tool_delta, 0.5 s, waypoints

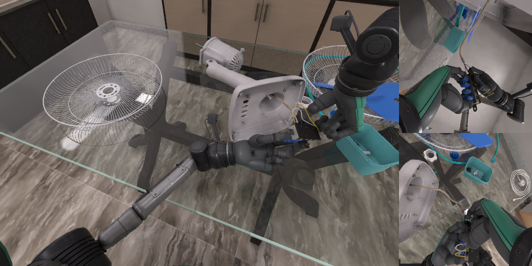R 228 354 299, -54 84 2, 84 54 6, 5, tips 18 33 106, 18 63 107, 6 43 72, -10 41 64, -21 39 57. L 193 348 269, 58 -77 -26, -81 -55 -18, 47, tips 11 -17 124, 26 -87 125, 6 -71 124, -10 -43 56, -22 -41 51. Camera 543, -2 77 63, 100 2 0

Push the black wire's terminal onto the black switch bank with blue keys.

R499499495500500500506t500495501i500501500m500500502r500500502l500500503 L500500500500500500485t507462488i495533494m500505498r500500500l500500500
